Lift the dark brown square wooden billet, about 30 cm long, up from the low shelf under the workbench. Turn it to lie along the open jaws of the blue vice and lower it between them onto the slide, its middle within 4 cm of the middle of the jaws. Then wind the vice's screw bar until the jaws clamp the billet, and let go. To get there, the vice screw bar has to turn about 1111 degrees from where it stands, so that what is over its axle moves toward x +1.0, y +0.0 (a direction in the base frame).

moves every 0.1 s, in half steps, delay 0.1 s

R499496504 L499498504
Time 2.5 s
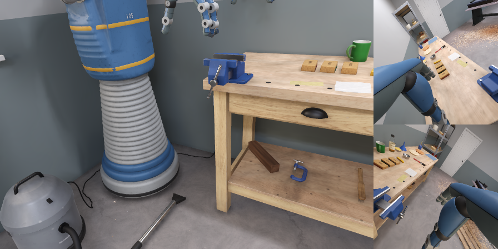C527 R498529473500600501586500449154t526483696i537667699m507668700r478668694e393396534 L580515605500600500414500551154t526517696i537333698m507332700r478331694e475391676

hold
Li501500500m501500500r500517502
Li503500500m502500500r500566490
L497496504i504500500m503500500r502594454
Lm503500500r504581417
Lr504538425
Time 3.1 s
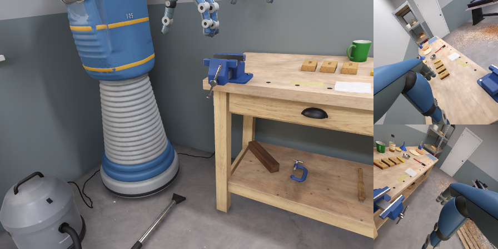C527 R498529473500600501586500449154t526483696i537667699m507668700r478668694e393396533 L580515605500600500414500551154t526517696i540333699m510332700r479416667e475391676

hold
hold
R498498502 L497500506t500499500i501502501m500501500
R487502494498496498500 L481514515500502500500t500491502i501513501m500509500r500500499
R475510483497490495500 L461534527502506500500t500487502i500515501m500512500
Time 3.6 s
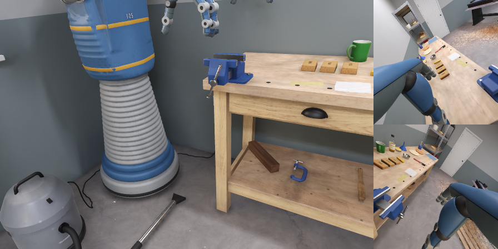C527 R498529473500600500586500449154t526483696i537667699m507668700r478668694e393396533 L579516606500600500414500551154t526516697i542337700m511334700r482435607e474390677

R459520470496484491500 L438556540504508499500t500486501i500512500m500512500
R448526462496478489500 L420572549504510499500i500510499m500512500
R443532455496476489500 L414584552506510499500i500511500m500512500
R443534455496476489500 L411592553506510501500i500512500m500512500
R447536458498476487500 L416596550506510501500t500497498i500511500m500512500
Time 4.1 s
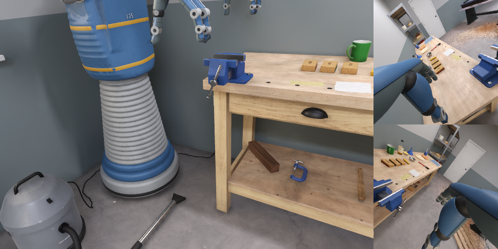C527 R488535464507600497593492464154t526483696i537667698m507668700r478668694e374404514 L564531615502600503418500557119t527501698i542358700m511355699r482435607e472388680

R448538462498476487500 L420600549506508501500t500489500i500505500m500511500
R448538462498476487500 L423602545508508501500t500487500i500504500m500505500
R447540464498476487500 L421604543508506501500t500488500i500502500m500504500
R449540465498476487500 L424606539506506501500t500499500i500503500
R449542468500476488500 L427610536506506499500t500492500i500507500m500507499r500500497
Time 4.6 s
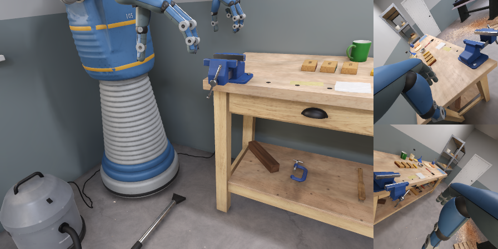C527 R479543457515599496597484481154t526483696i537667698m507668700r478668694e353421497 L549552624504600507421499561096t527488698i542366700m511365700r482435607e475391676

R453542469500476488500 L431614532506504499500t500499500i500501500m500501500r499500500
R454544473500478488500 L434616529506504499500t500489500i500503500m500504500r500500498
R454544473500478486500 L437618525505502497500t500499500i500496500m500497501r500500502
R454546475502478486500 L439620522505502497500
R455546478502476486500 L442622518505500497500t500503500i500497500e552610412
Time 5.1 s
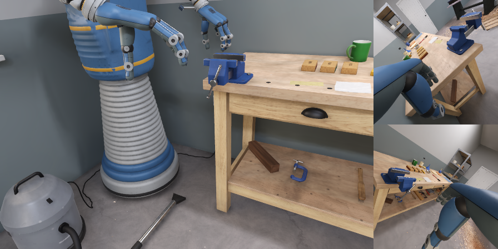C527 R468555450525597500597475501154t526483696i537667698m507668700r478668694e328457484 L533579631507599510423500563089t527482698i542367700m511367700r482436606e485407657

R455548478502476486500 L447624515505500497500t500502500e574616440
R456548482502478486500 L452626510503498494500e585626456
R460548485502478488500 L454628508503498494500e591638470
R462548487502478488500 L459628505503496494500e575646465
R463550489504476489500 L459630501503496494500e574652475
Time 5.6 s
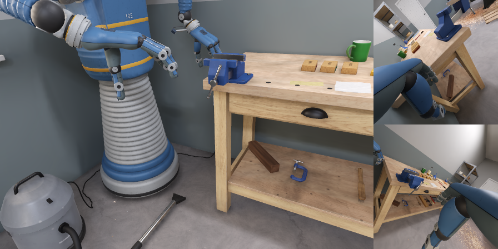C527 R460566445534594507592465519154t526483696i537667698m507668700r478668694e322476482 L523607633512599512422501562092t526484698i542366700m511366700r482435607e502435646

R465554492504476489500 L464630496501496494500e553656467
R469556492504476491500 L467630492501496494500e549658478
R472556495504476491500 L472630489501496494500e537662484
R474556497506476491500 L474630487501494494500e522656482
R475558502505476493500 L478632484499492494500e518662493
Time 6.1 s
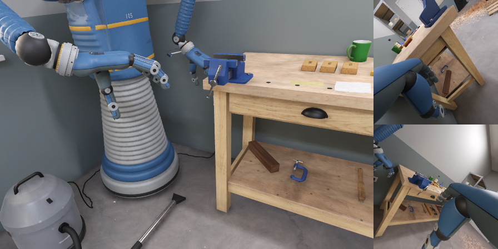C527 R453578444541590516583455534154t526483696i537667698m507668700r478669694e330482480 L517636631516598515419504559092t526484698i542366700m511366700r482435607e511469641

R475560504505476493500 L480630478499492492500
R477562506505476493500 L484630475499492492500e498658500
R481560507505476493500 L488626474499492492500
R484554509505480495500 L492610476497492493500
R490544512502482498500 L494588479497494493500e484604507
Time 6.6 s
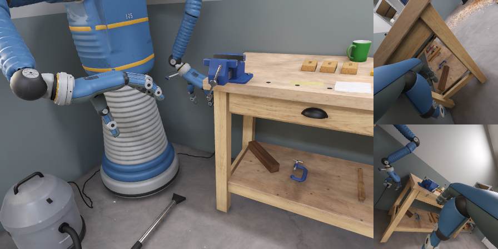C527 R448591444545585528571447546154t526483696i537667698m507668700r478668694e346493477 L514665626520596518416508553092t527484698i542366700m511366700r482435607e510502639

R494528511 L497552485e496566513
hold
hold
R501494506500500502500
hold
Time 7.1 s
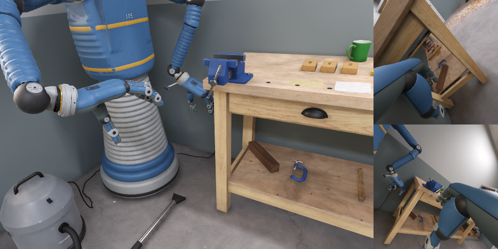C527 R447595445544585531569447549154t526483696i537667698m507668700r478668694e351496477 L513671624522596517415510552092t527484698i542366700m511366700r482435607e509510641

hold
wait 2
L499496504
L501494504
hold
hold
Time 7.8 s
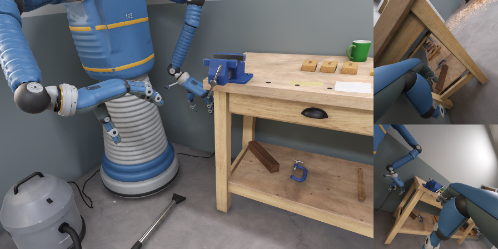C527 R447595445544585531569447549154t526483696i537667698m507668700r478668694e351497477 L513671624522596517415510552092t527484698i542366700m511366700r482435607e510510641

hold
hold
L498498502e516508523
Le534520551
Le544530571
Le545534579
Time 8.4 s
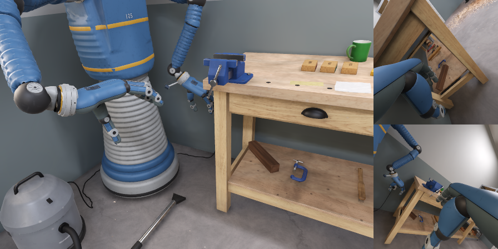C527 R447595445544585531569447549154t526483696i537667698m507668700r478668694e351497477 L513671624522596518415510552092t527484698i542366700m511366700r482435607e514512648

Le540536580
Le538538584
Le532540583
Le528544584
Le524544583
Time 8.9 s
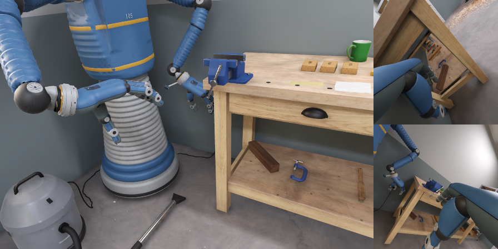C527 R447595445544585531569447549154t526483696i537667698m507668700r478668694e351497477 L513671624522596518415509552092t527484698i542366700m511366700r482435607e522520665

Le519546585
Le514546582
L500498502e508548581
Le504548580
Le500542567
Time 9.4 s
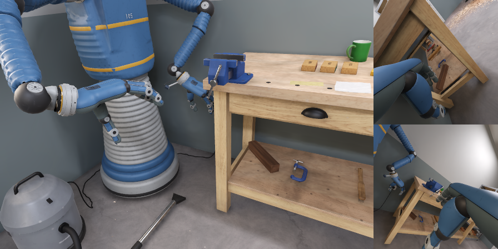C527 R447595445544585531569447549154t526483696i537667698m507668700r478668694e351497477 L513671624521596518415509552092t527484698i542366700m511366700r482435607e525528679

hold
hold
hold
L500498502
hold
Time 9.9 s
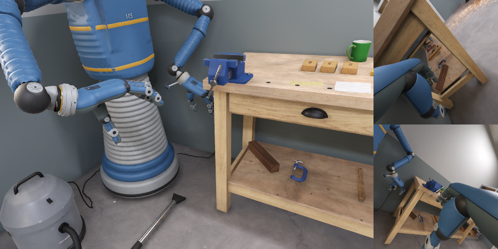C527 R447595445544585531569447549154t526483696i537667698m507668700r478668694e351497477 L513671624522596517415510552092t527484698i542366700m511366700r482435607e525533687

hold
Rt502501500i500502499
Rt538524504i502515494m500508499r500502499
Rt583570490i504531485m500527495r498516495
Rt593616461i508552466m500552483r496534486
Rt549639431i508548463m501562469r494544477
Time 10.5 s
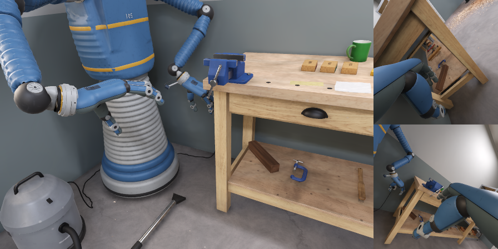C527 R447595445544584531569446549126t609545688i541698683m507696694r476685688e351497477 L513671624522596517415510552092t527484698i542366700m511366700r482435607e525533688

Rt486619431i505527476m501541475r494543470
Rt463570458i502508491m501518485r495528477
Ri501505493m500510490r497515485
Rt488508496i501506493r499506494
Rt500494507i501508490m499490509r502491509
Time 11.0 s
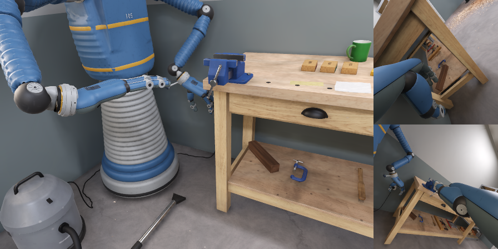C527 R447595445544584531569447549043t595663620i546723662m508742665r469730657e351497477 L513671624522596517415510552092t527484698i542366700m511366700r482435607e525533687

Rt500494508m499490510r504491509
Rt502495504m498490510r505491509
Rt504498497m498489509r502490509
Rt504499495m497489509r497490509
Rt503499496m494489508r492489509
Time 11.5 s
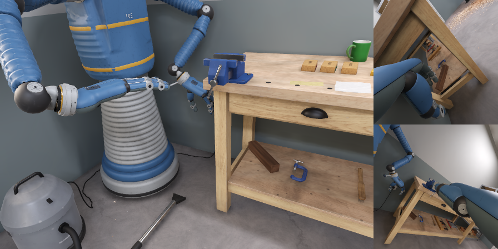C527 R447595445544585531569447549042t596658624i546725660m505727679r474717670e351497477 L513671624522596517415510552092t527484698i542366700m511366700r482435607e525533687

Rt503498497m498489508r492489508
Rt502496498m502489508r493488508
Rt501495501m504488507r496488507
Rt501494502m503488507r499488507
Rt501493501m501488507r501488506
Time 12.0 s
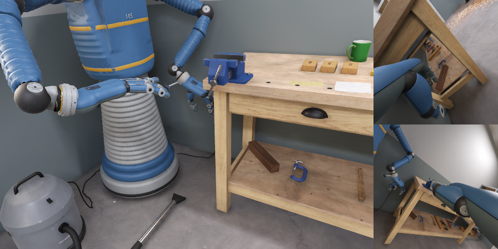C527 R447595445544585531569447549038t599653622i546725660m505708692r463697684e351497477 L513671624522596517415510552092t527484698i542366700m511366700r482435607e525533687

Rt501494500m500488506r501488506
Rt501494500m500488506r501488506
Rt499491504m500487505r501488505
Rt500489508m500487505r502488505
Rt502489509m500487504r502488504
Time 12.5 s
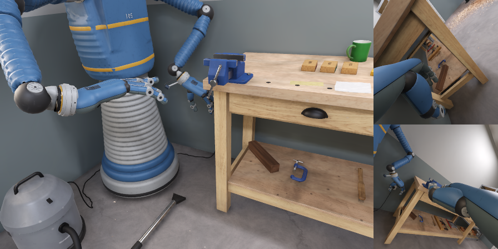C527 R447595445544585531569447549039t598641625i546725660m506688702r465677693e351497477 L513671624522596517415510552092t527484698i542366700m511366700r482435607e525533687

R497492504t504490507m500487504r502488504
R497490506t504491505m501487504r502488503
Rt504491504m501487503r502488503
Rt504492504m501487503r502487503
Rt502494503m500487502r501487502
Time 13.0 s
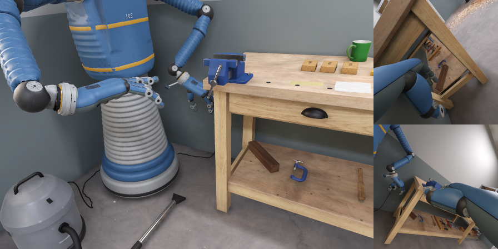C527 R447594445544585531569447549043t604628634i546725660m507669707r468660698e351496477 L513671624522596517415510552092t527484698i542366700m511366700r482435607e525533687

Rm500487502r501487502
Rt499498501m500487501r502487501
Rm500487501r502487501
R497500504t499499500m500487500r502487500 L500504502
R497508504t499500500m500487500r502487500e518526501 L500512502e498516498
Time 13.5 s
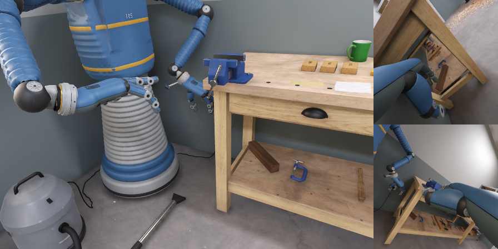C527 R447594445544585531569447549037t604623636i546725660m507646709r471637700e351496477 L513671624522596517415510552092t527484698i542366700m511366700r482435607e525533687

R497520504m500487500r502488500e518538501 L500524502e498528498
R499532504m500487499r502488499e516550501 L498534502e500540500
R499542504m500487499r501488499e518560501 L498544502e498548498
R499552504m501487498r501488498e522568502 L500554502e497554495
R499558504m501487498r501488498e524572502 L500560502e495558493
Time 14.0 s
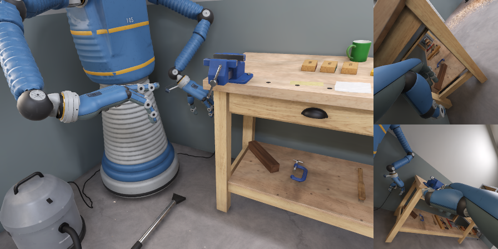C527 R447603445543585531569447549027t604623636i546725660m507626708r474618699e351504477 L513680624521596517415510552092t527484698i542366700m511366700r482435607e525542688

R499556504m501487498r502488498e524572502 L500560502e495558493
R499548504t499500501m500487497r502488497e518564501 L498550502e499552496
R497548504m500488497r502488497e518564501 L500550502e498552498
R497544504t498499502m500488496r502488496e516562501 L500546502e500550498
R497546504t498499503m500488496r501489496e516564501 L500550502e498552498
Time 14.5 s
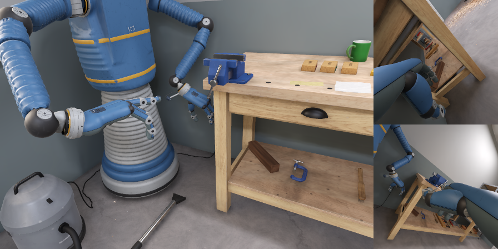C527 R447615445544585531569447549017t602622638i546725660m508606703r476598694e352516478 L513692624521596517415510552092t527484698i542366700m511366700r482435607e525554687

R499544504m500488496r501489496e516562501 L500546502e501550496
R499546504t499499502m500488495r501489495e516564501 L500548502e501552496
R499550504t499499502m501489495r502489495e516566501 L500550502e501554496
R499552504t500499501m501489495r502489495e516568501 L500554502e498558498
R499552504t501500499m500489494r502490494e518568501 L500554502e498558498
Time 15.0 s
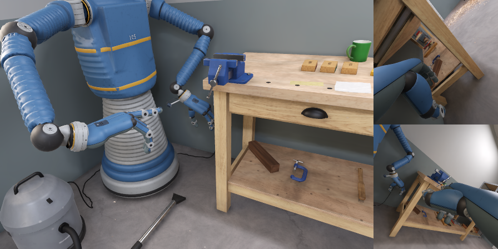C527 R447625445543585531569447549010t600621641i546725660m508589697r478583687e352525477 L513702624522596517415510552092t527484698i542366700m511366700r482435607e525562687

R499550504t501500499m500489494r501490494e518568501 L500554502e498556498
R499550504t501500499m500490494r501490494e518568501 L500554502e499556496
R499548504t501500500m501490493r501490493e516568501 L498552502e499556496
R499552504m500490493r501491493e516568501 L498554500e499556496
R497550504t502500500m500490493r501491493e514568500 L500552500e498556498
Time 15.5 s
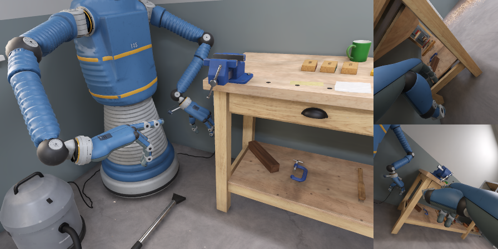C527 R447639445544585531569447549001t602621640i546725660m509570686r481565676e352540478 L513716624522596517415510552092t527484698i542366700m511366700r482435607e525577687

R498550502t502500499m500491492r501491493e516566501 L500552500e498554498
R498548502m501491492r500492492e516564501 L500550502e498552498
R499546504t502500499m500491492r501492492e516562501 L500548502e498552498
R499544504t501500498m500492492r501492492e514562500 L500546502e500550498
R499544504t492494509m500492491r502493492e514562500 L500548502e500552498
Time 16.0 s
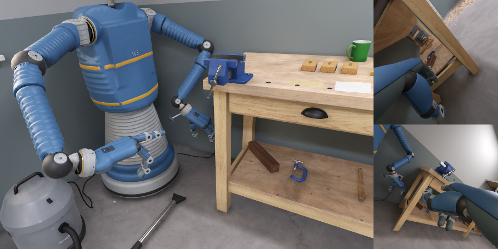C527 R447649445544585531569447549000t605621639i546725660m509557674r482553665e352549478 L513726624522596517415510552092t527484698i542366700m511366700r482435607e525586687

R499542504t492494511m500492491r502493492e512560500 L500546502e502550498
R499536504t491494510m501494492r501493491e508556499 L500540502e504548501
R500526502t492496507m500496494r501495493e510546500 L500528500e502536500
R498514502t492498505m500498495r500497494e512534500 L500516500e500522498
Rt492499504m500499496r500499496
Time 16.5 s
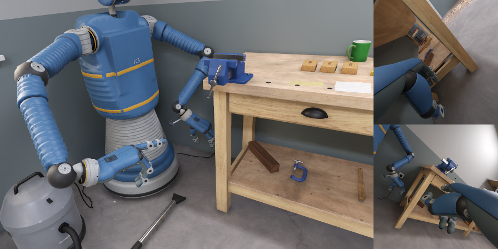C527 R447658445544585531569447549000t591614653i546725660m509547661r484542652e351560477 L513735624522596517415510552092t527484698i542366700m511366700r482435607e525597688

Rt493500502m500500496r500499496
Rt494500501m500500496r500500496
Rt495500500m500500496r500500496
Rt497501500m500500496r500500496
Rt498501499m500500496r500500496
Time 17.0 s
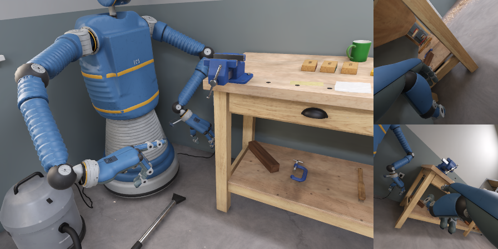C527 R447659445544585531569447549000t582614655i546725660m509547655r484542645e351561477 L513735624522596517415510552092t527484698i542366700m511366700r482435607e525598688

Rt498501499m500500496r500500496 L510498500498496500500
Rm500500496r500500496 L534496494498488498500
Rt498501499m500500496r500500496 L563494487497478495500
Rt498501499m500500496r500500496 L593490480495470493500
Rm500500496r500500496 L612490475494464491500e496504491
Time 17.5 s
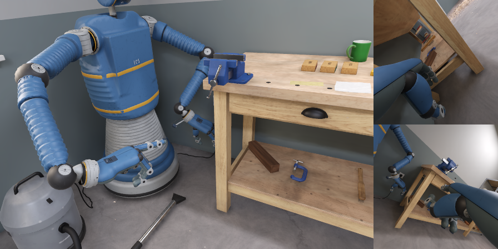C527 R447659445544585531569447549000t580615654i546725660m509547649r484542640e351561477 L520735622522596518411512545092t527484698i542366700m511366700r482435607e525598687

Rt498501499m500500496r500500496 L622490477493462493500e495506493
Rm500500496r500500496 L624490479491464494500e495508493
Rt498501499m500501496r500501496 L625490482489464494500e495506493
Rm500501496r500501497 L627490484487466494500e495506493
Rt498500500m500501497r500501497 L626492488487468496500e495506495
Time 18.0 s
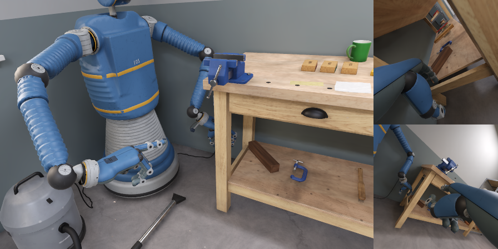C527 R447659445544585531569447549000t577616653i546725660m509547641r484543632e351561477 L549734617519596519402517515092t527484698i542366700m511366700r482435607e525598686

Rm500501496r500501496 L625492492484470497500
Rm500501496 L621492493482474497500
Rt499500500m500501496r500501496 L617494494480476496500
Rt499500500m500501496r500501496 L610494497480478498500
Rt499500500m500501496 L606496501480480498500
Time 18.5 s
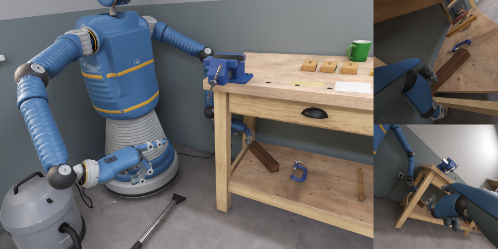C527 R447659445544585531569447549000t575616653i546725660m509549635r484544627e351561477 L575734614515598512402516492092t527484698i542366700m511366700r482435607e524598685

Rt499500500m500501496r500501497 L601496504480482498500e491516503
Rt499500500m500501496r500501497 L595496505478484498500
Rt499500500m500501496r500501497 L590498508478486498500
Rt499500500m500501497r500501497 L580498508480490498500
Rt499500500m500501497r500501497 L568498508482492499500
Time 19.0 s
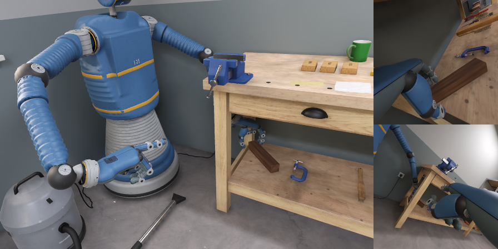C527 R447659445544585531569447549000t574616653i546725660m509551629r484546622e351561477 L595735614511599500403511477092t527484698i542366700m511366700r482435607e524600686

Rm500501497r500501497 L548496505486494498500
Rt499500500m500502497r500501497 L526496505
Rm500502497r500501497
Rm500502497r500501497 L502496502
Rt499500501m500501497r500502497
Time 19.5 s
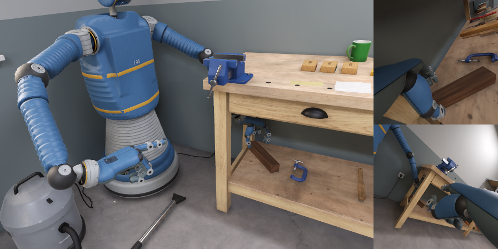C527 R447659445544585531569447549000t572616653i546725660m509553624r484547617e351561477 L602735614512599494404510474092t527484698i542366700m511366700r482435607e524600687

Rm500502497r499502497
Rm500502497r499502497 L500502502500500502500t500495500i500505500m500505500
Rt499500500m500502497r499502497 L502512502500502510500
Rm500502497r500502497 L504528503499502516500t500495500i500505500m500505500
Rm500502497r500502497 L504542501498502522500t500496500i500505500m500506500
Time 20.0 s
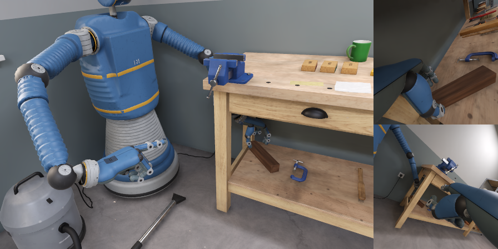C527 R447659445544585531569447549000t571616654i546725660m509556619r483551612e351561477 L602737614507600494403506475083t527479698i542371700m511371700r482435607e523602685

Rt499499500m500501497r500502497 L502548500496502522500t500496500i500505500m500506500
Rr500502497 L502544502495502515500i500505500m500506500
L501530504497500508500t500496500i500505500m500506500
Rt499500500 Lt500496500i500505500m500506500
L498502502t500496500i500505500m501506500
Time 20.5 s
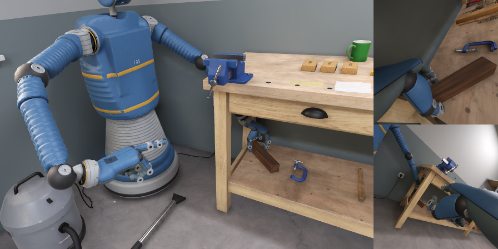C527 R447659445544585531569447549000t570616654i546725660m509557616r483553608e350561477 L602746614494600493403492476071t527475698i542378700m511379700r482435607e517608679

Lt500496500i500505500m501506500
Rt499500500 Lt500496500i500505500m500506500
Lt499496500i500505500m500506500
Lt499495500i500505500m500506500
Rt499500500 Lt500495500i500505500m500501500
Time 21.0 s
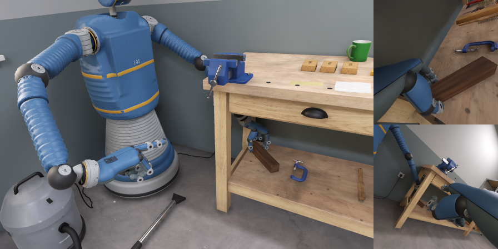C527 R447659445544585531569447549000t569616654i546725660m509557616r483553608e351561477 L602746614495600493403494475055t526469698i541386700m511388700r482435607e516609678

Lt500499500i500505500
Li500505500m500500499
Lt500496499i500501499m500504498r500500499
Lt500491498i500502499m500506498r500500496
Lt501488498i500503499m500507499r500500495
Lr500500495
Lr500500495
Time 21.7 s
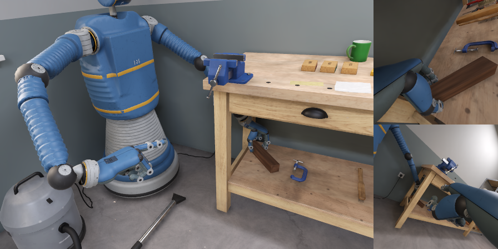C527 R447659445544585531569447549000t568616654i546725660m509557616r483553608e351561477 L602746614496600493403494475052t526467698i542389700m511389700r482435603e516609678

Li499504499r500500495
Lr500499495
hold
L494494501r500499496
Lr500499496
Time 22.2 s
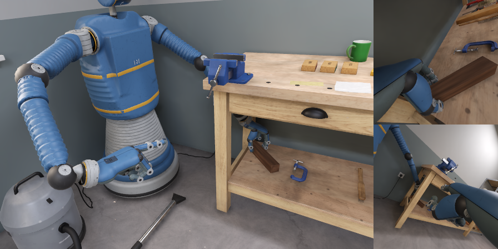C527 R447659445544585531569447549000t568616654i546725660m509557616r483553608e351561477 L602746614496600493403494475052t526467698i541389699m512389700r482434596e516609678

L494494501
Lr500498497
hold
hold
L490494500496496499500
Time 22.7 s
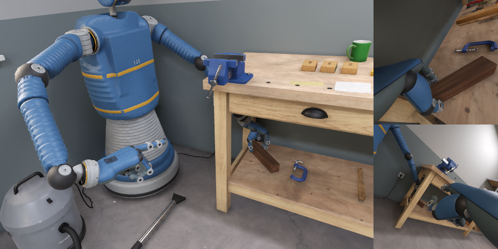C527 R447659445544585531569447549000t568616654i546725660m509557616r483553608e351561477 L602746614496600493403494475052t527467698i541389699m512389700r482432591e516608678

L480494496494490499500
L473494491492482499500
L468496488490478498500
L466496484488476498500
L464496483488476498500
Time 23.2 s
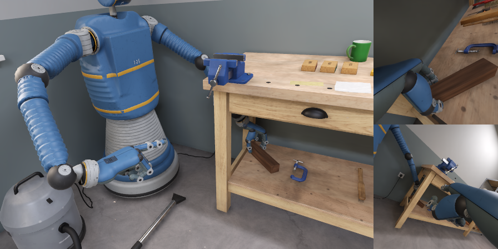C527 R447659445544585531569447549000t568616654i546725660m509557616r483553608e351561477 L598746612499599488406495466052t526467698i541389699m512389700r482432591e517608680

L466496484486476498500
L467496482487476496500
L469498482487476496500
L469498480487476494500e478522486
L473498483489480496500
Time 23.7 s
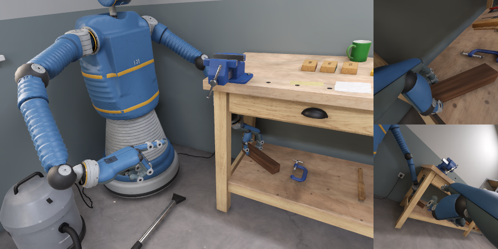C527 R447659445544585531569447549000t568616654i546725660m509557616r483553608e351561477 L592746608506598479413495451052t525467698i541390699m512389700r482432591e517608680

L480498488491484496500
L489498494492490497500
L494498497
hold
hold
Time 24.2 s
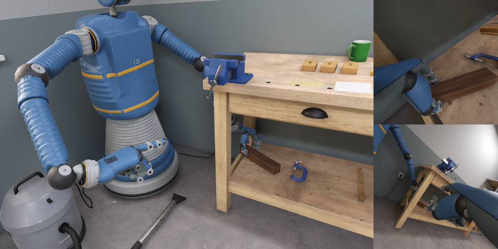C527 R447659445544585531569447549000t568616654i546725660m509557616r483553608e351561477 L589746605512596474418495442052t525467698i541390699m512389700r482432591e515611680

Lt503487498i500504499m499509497r500499500
Lt504478496i499508499m499513496r500500501
Lt505471494i499511498m499516495
hold
Lt505470494i499511498m499517495r500499499
hold
Li499512497
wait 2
Lr499501505
hold
Lr498501505
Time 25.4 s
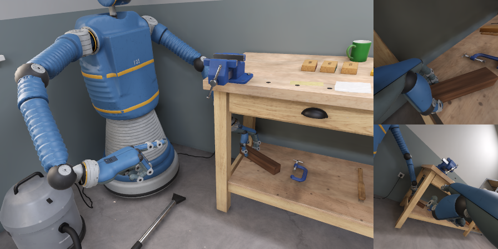C527 R447659445544585531569447549000t568616654i546725660m509557616r483553608e351561477 L589746605512596474418495443050t525466698i542391699m512389700r481431591e515611680

Lr498501505
Lr498501505
Lr499500506
Lr500500506
Lr500500506
